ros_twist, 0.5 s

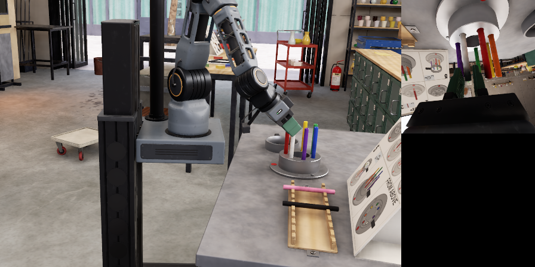R 363 -221 987, 70 10 -71, -14 99 0, 21. Base. Camera 60 -1481 1330, 3 96 -28, 100 -2 3

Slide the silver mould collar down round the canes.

twist: {linear: {x: 0.002, y: 0.028, z: 0.083}, angular: {x: -0.07, y: 0.08, z: 0.12}}
gripper: {position: 0.021}
cmd_vel: {linear: {x: 0.000, y: 0.000}, angular: {z: 0.000}}
